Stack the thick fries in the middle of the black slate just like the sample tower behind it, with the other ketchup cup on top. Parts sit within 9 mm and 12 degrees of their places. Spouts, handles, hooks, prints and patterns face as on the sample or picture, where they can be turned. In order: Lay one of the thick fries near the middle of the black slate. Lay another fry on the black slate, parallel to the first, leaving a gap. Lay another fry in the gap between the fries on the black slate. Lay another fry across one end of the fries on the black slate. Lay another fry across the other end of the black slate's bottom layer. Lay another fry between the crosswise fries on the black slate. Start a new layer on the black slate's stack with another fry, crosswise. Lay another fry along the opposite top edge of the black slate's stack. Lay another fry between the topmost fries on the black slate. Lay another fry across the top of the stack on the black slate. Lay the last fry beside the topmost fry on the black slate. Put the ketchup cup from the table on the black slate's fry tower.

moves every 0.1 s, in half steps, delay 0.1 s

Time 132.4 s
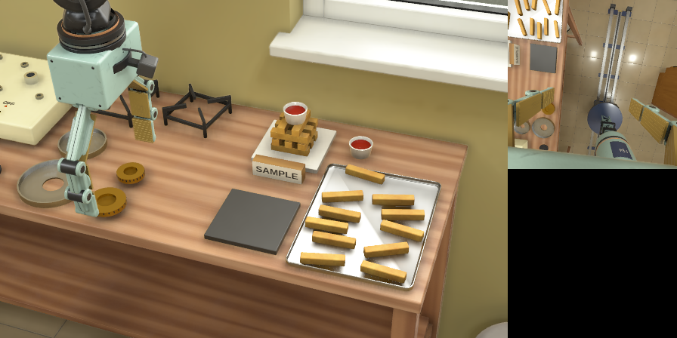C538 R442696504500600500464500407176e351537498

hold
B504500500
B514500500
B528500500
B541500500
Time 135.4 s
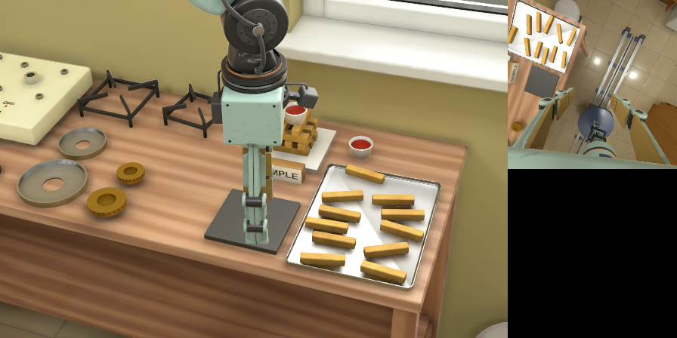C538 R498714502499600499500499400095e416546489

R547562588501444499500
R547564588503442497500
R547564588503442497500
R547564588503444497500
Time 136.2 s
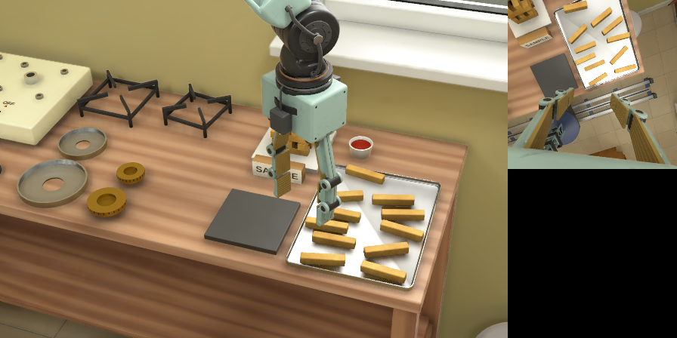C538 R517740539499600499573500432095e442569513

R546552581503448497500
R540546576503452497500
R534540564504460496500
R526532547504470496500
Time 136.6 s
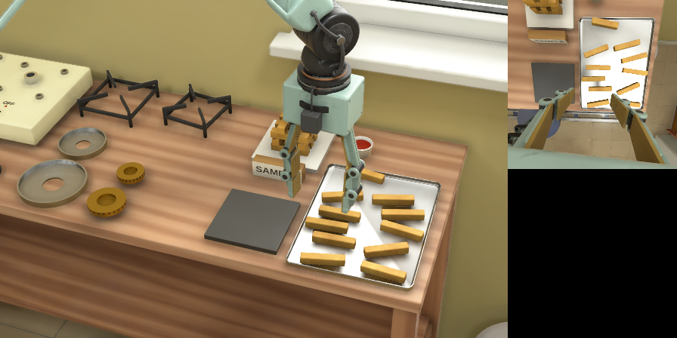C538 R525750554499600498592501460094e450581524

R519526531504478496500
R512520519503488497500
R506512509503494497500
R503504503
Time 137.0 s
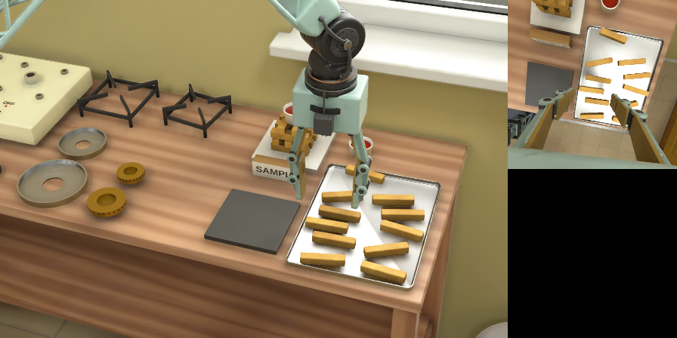C538 R527754559500600499596500471095e452585527

hold
hold
hold
R500508500
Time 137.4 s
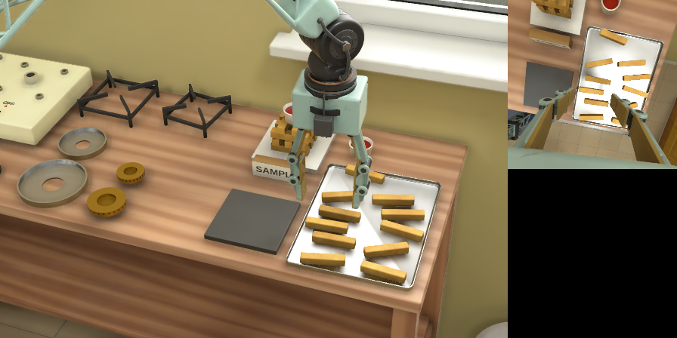C538 R528754559500600500596500471095e452585526

R499520501
R497530500
R499534499
R499540499500502500500
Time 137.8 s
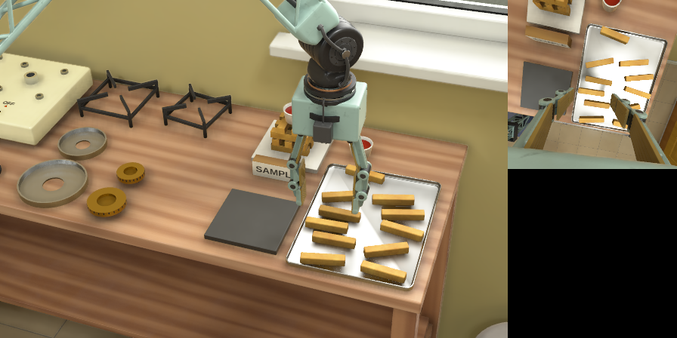C538 R527759559500600500596500471094e454587527

R500546500
R500540500
R499530499
R499520499
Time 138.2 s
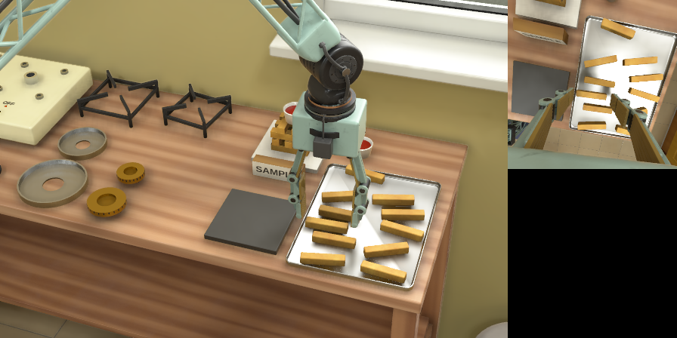C538 R527767559500600500595500470095e458592529

R500514500
hold
hold
R500500500500500500488
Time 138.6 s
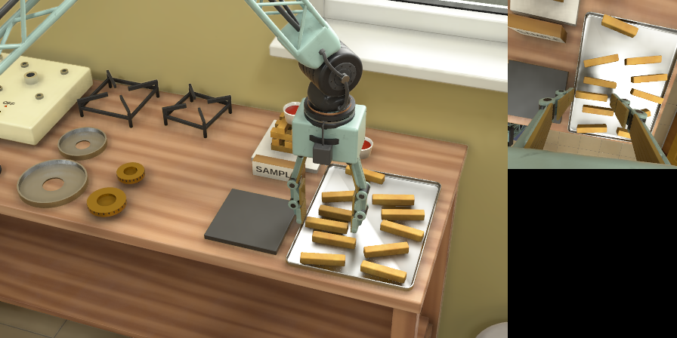C538 R527769559500600500595500470095e458593529

hold
hold
hold
hold
hold
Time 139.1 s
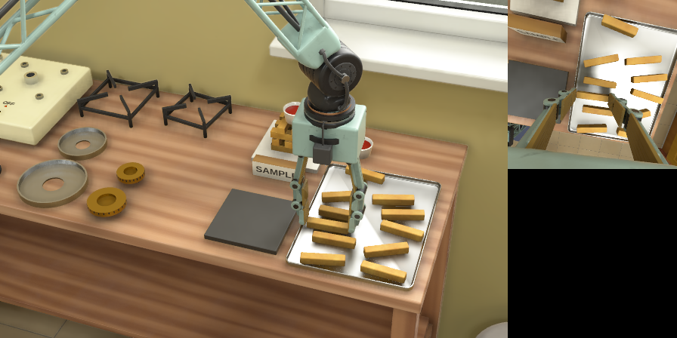C538 R527769559500600500595500470083e459594529

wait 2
R499494501
R499486501
R499476501
R496470501
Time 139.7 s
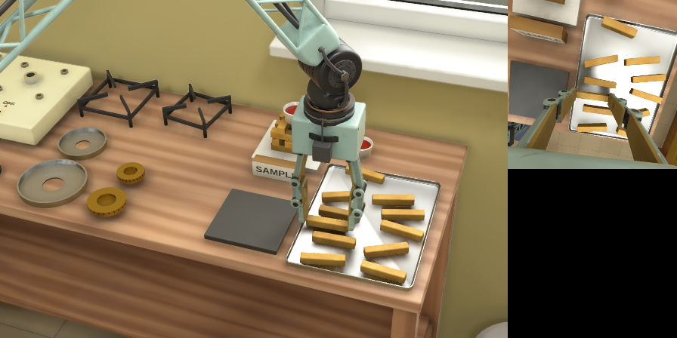C538 R527767559500600500595500470083e457592529

R483468505
R466472514500502500500
R440478525500504500500
R417486536499504501500
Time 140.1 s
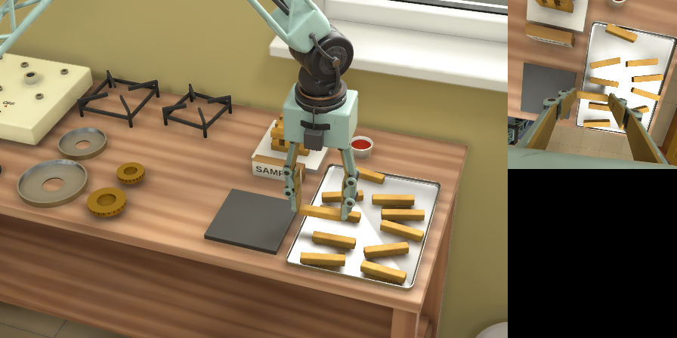C538 R520761562501600500595499469083e452586530

R400492541500504503500
R398498544500506503500
R408500537500506503500
R425500531500504503500
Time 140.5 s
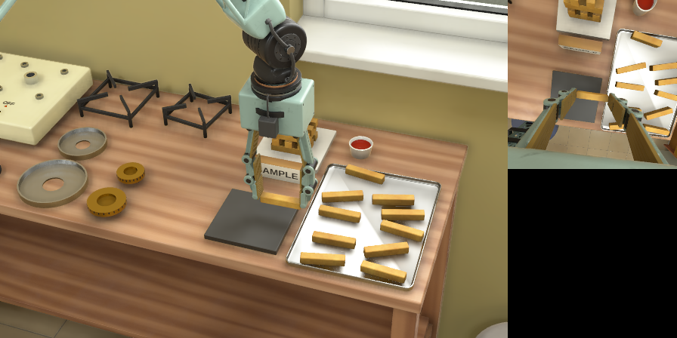C538 R500760570501600500594499465083e441579536

R453500518
R476500510
R493500504
hold
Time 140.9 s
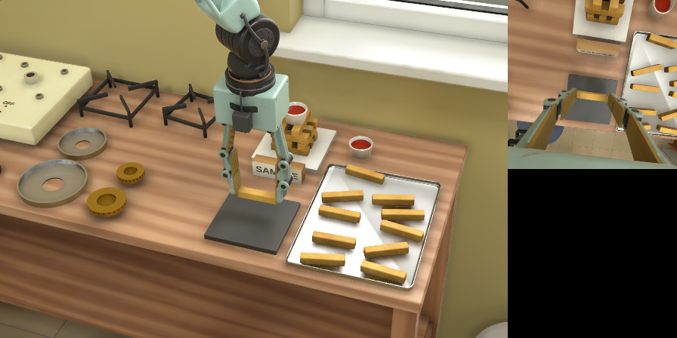C538 R493760573501600500593499464083e438577539

hold
hold
R500510500
R500520500
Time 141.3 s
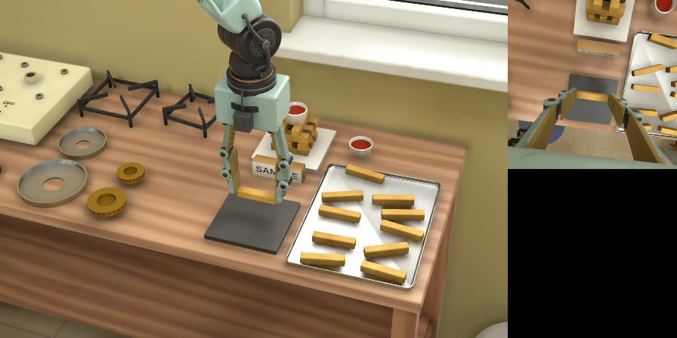C538 R493761573500600500593500464083e439577539

R500530500
R500530500
R500524500
R500514500500500500511
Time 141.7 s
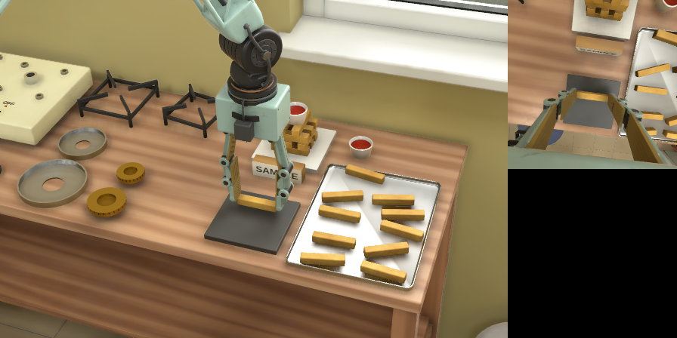C538 R493767573500600500593500464083e441581541

R500504500
hold
hold
hold
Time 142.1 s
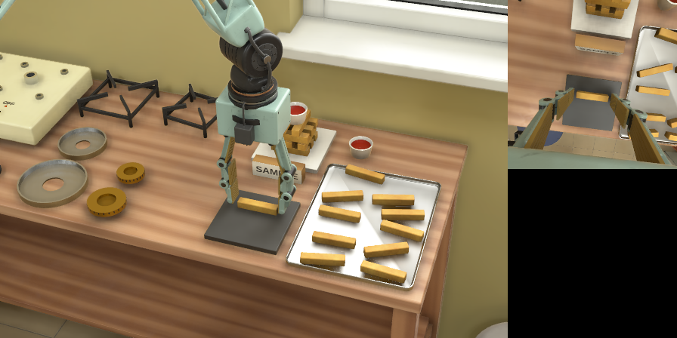C538 R493767573500600500593500464094e442582541

hold
R500494500
R501488499
R507478499
R516474499
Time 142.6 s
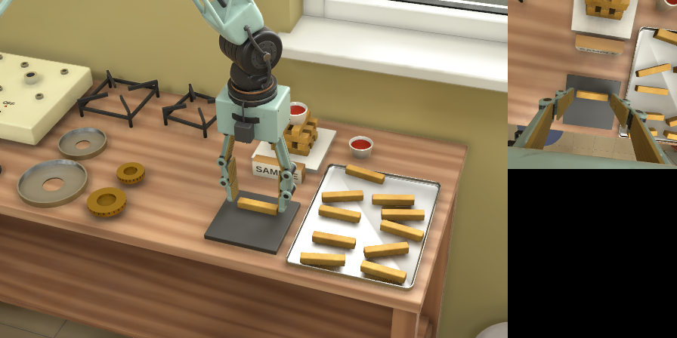C538 R494765573500600500593500464095e441580540

R537474495
R561480491
R586488486
R602494484500498500500
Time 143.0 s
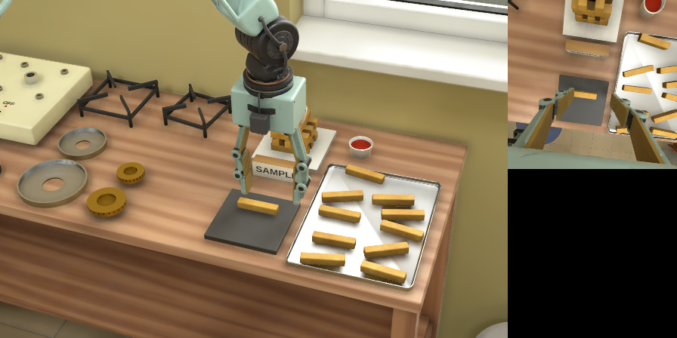C538 R505760571499600500593501464094e444582536

R609500483
R608502485
R595504486
R577506487
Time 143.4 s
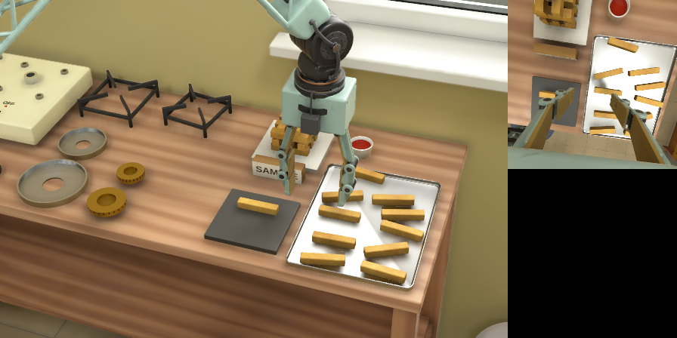C538 R527760568498600500594502465095e455591532

R551506492500498494500
R527506496
R508502500
hold
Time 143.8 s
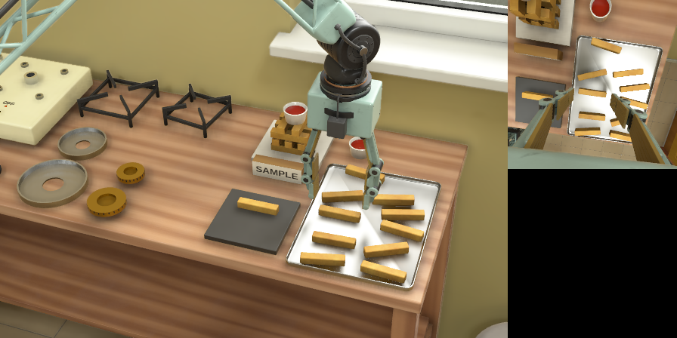C538 R534761567499600500594501466095e458594531

hold
hold
R500512500
R500526500
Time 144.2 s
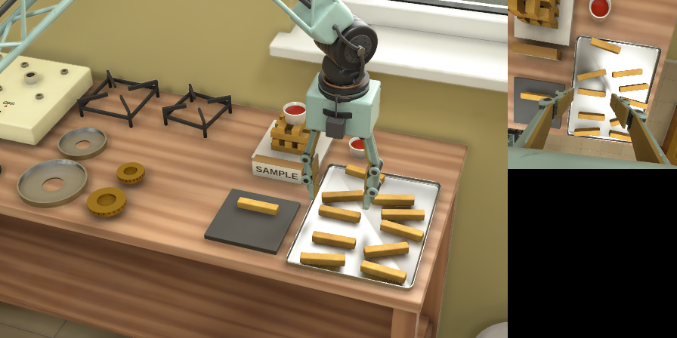C538 R534762567500600500594500466094e458594532

R500536500
R500534500
R500524500
R500514500500500500488
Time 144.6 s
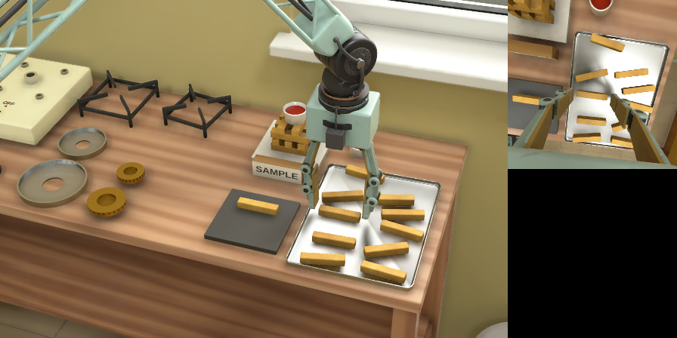C538 R534769567500600500594500466095e460598533

R500506500
R500504500
hold
R500502500
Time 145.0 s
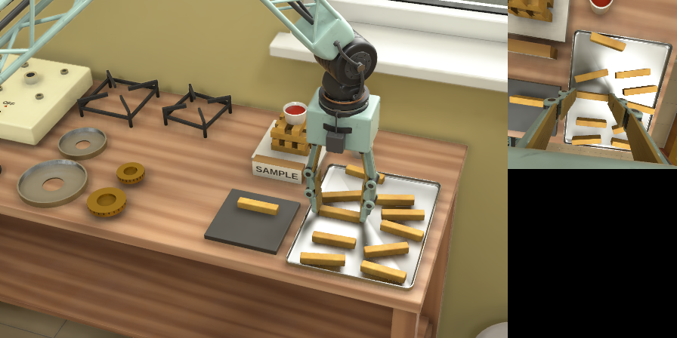C538 R534769567500600500594500466083e461599533

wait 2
R500496500
R500488500
R500478500
R496470499
R483468497
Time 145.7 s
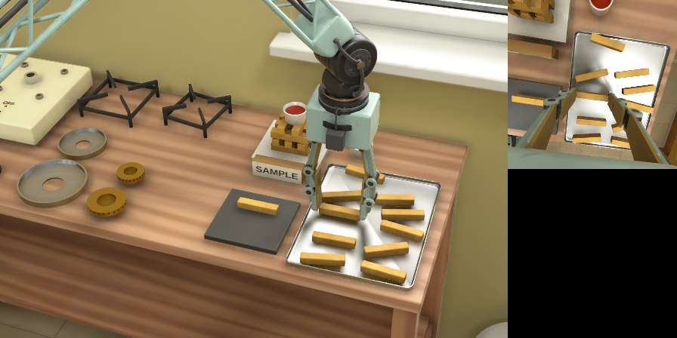C538 R534767567500600500594500466083e459596532

R465468495
R438478491500502500500
R415486487
R397494483
